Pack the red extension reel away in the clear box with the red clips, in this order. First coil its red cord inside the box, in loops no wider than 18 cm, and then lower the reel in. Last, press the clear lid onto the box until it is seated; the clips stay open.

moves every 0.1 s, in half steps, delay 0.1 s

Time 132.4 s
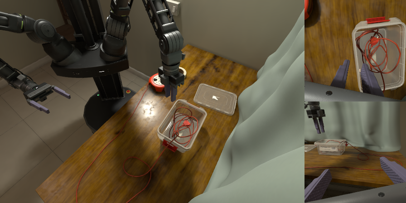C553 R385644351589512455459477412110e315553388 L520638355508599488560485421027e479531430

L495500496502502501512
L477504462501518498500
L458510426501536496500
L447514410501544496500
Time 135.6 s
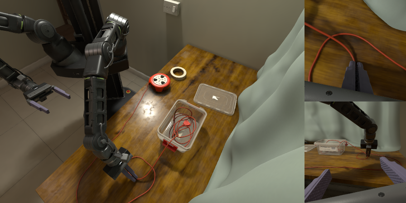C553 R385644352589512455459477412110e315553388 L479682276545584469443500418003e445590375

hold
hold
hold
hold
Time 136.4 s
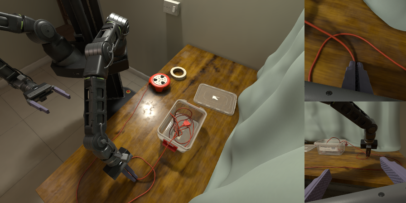C553 R385644352589512455459477412110e315553388 L479682276545584469443500418003e445590375

hold
hold
L506456508496492518500
L508414513491486537500
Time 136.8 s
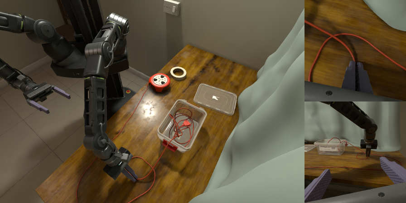C553 R385644351589512455459477412110e315553388 L479681277544585469444499417003e445590375

L505394516490484547500
L504398518493482546500
L509398516494480547500
L515398518495480545500
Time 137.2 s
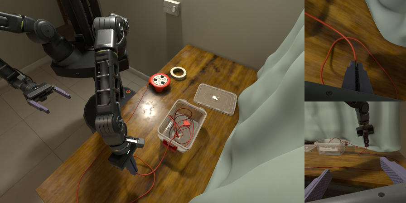C553 R385644352589512456459477412110e315553388 L480659280519592467460476412003e457569381

L525400519493480533500
L535402523492478525500e547452542
L541404523491478520500
L547406525489478519500
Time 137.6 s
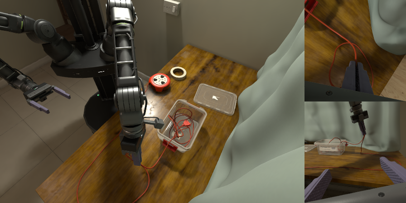C553 R385644352589512456459477412110e315553388 L486638283503593462482464409003e470557390

L545406524491478520500
L547408525492478518500
L550416528492478518500
L551430535491480520500
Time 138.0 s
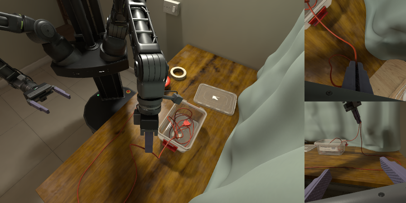C553 R385644352589512455459477412110e315553388 L498616289496589455505455411003e478547401

L561452544492488518500
L566474554493498514500
L570490562493500514500
L575500566491500514500
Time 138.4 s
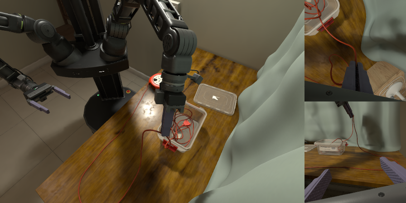C553 R385644352589512456459477412110e315553388 L512609300488585449516451414003e486543412

L576512560492502512500
L580522551490506509500
L579534536487510506500
L579544527487514502500
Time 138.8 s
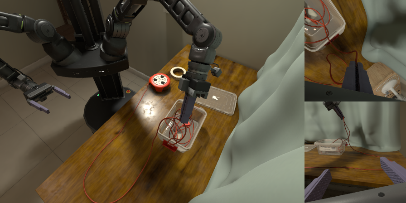C553 R385644352589512455459477412110e315553388 L527612310481581444517446417003e492544418

L577550529488516498500
L572552537489516494500
L562552553491514489500
L553554567494512487500
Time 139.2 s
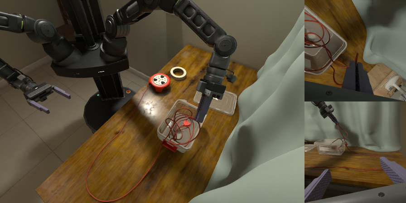C553 R386644351589512455459477412110e315553388 L545626319476576440504439421003e504554419

L540556575503506491500
L526562579515500494500
L507568583526492498500
L491576586535484502500
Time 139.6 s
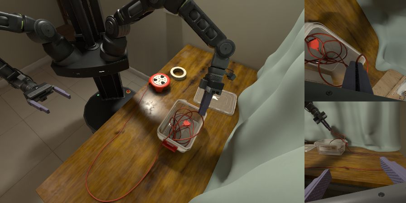C553 R386644352589512455459477412110e315553388 L551640336479582447501446416003e506553424

L477576572544482496500
L465572553549482492500
L455574533547474497500
L452578517540462506500
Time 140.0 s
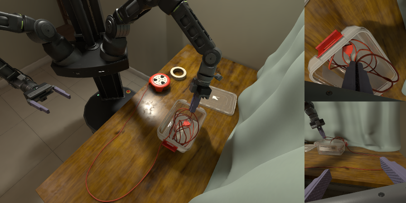C553 R386644352589512455459477412110e315553388 L546654348486595471512472405003e502550421

L455574501529448508500
L459568490521434507500
L464558481515426505500
L471548479513428505540
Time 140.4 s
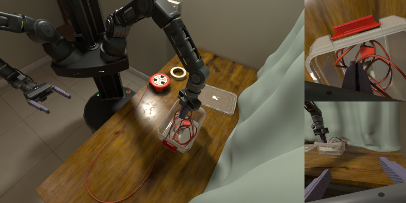C553 R386644352589512455459477412110e315553388 L537671347489598486553494416003e497555409

L486528485508454503540
L503508491502484501540
L513498492498496499540
L513498492498500499540
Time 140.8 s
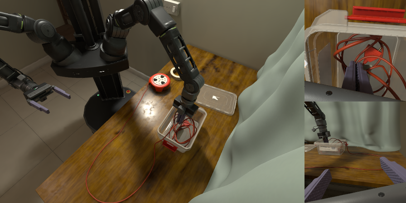C553 R386644352589512455459477412110e315553388 L536676344491599488575499434003e495559402

L508498494500502500540
L504492499500500500540
L504458506500500500540
L504424512500500500540
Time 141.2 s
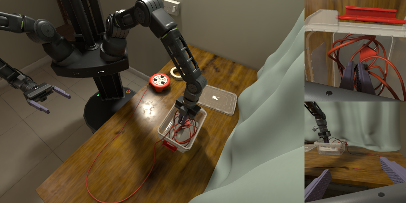C553 R386644351589512455459477412110e315553388 L537672343491599488575499433017e495558403

L506406513498500499532
L506408515
L492416518501504496491
L475428523501508492483
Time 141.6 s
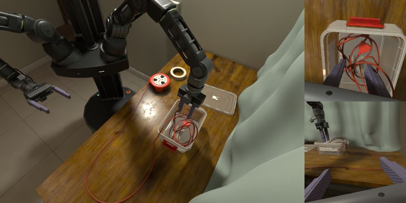C553 R386644352589512455459477412110e315553388 L538655346492599487574497433048e492551408

L456438529501514485500
L440446534502518482500
L431452535503518480500
L435458535505518480500
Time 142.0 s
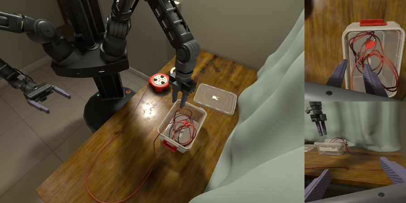C553 R385644352589512456459477412110e315553388 L526641353504599487564488425028e482534424

L461474522504512489500
L487490508
hold
L499500502
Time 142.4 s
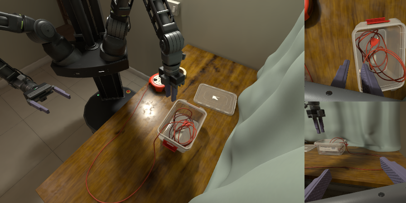C553 R385644351589512455459477412110e315553388 L521638355508599489560486421027e480531430

hold
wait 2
L497498501
hold
hold
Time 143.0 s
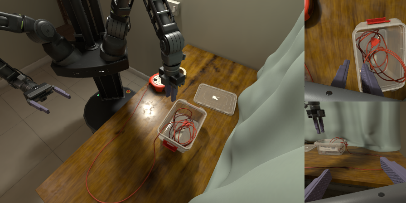C553 R385644352589512455459477412110e315553388 L520638356508599489560486421027e480531430

hold
L523500465493490491512
L544500428486480485500
L552502412485478482500
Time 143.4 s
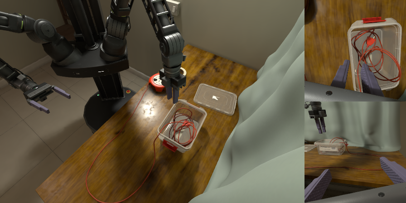C553 R385644352589512455459477412110e315553388 L523638350513598486563481425027e479532428

L553502413483478481500
L553506415481478483500
L552512418479480482500
L548530428477484475500
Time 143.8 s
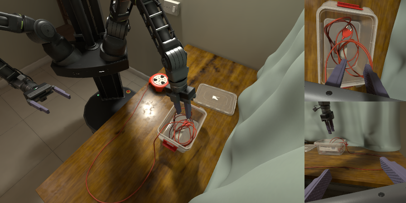C553 R386644352589512455459477412110e315553388 L535639331527594478571465439039e477538413

L542542440476490473500
L533546454481496476500
L529546466487498483500
L525542477493498491500
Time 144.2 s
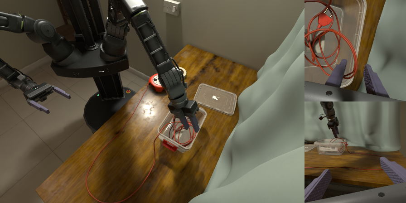C553 R385644352589512455459477412110e315552388 L543649319544584468567445450039e472545401

L522536486
L513520494
L503506499
hold
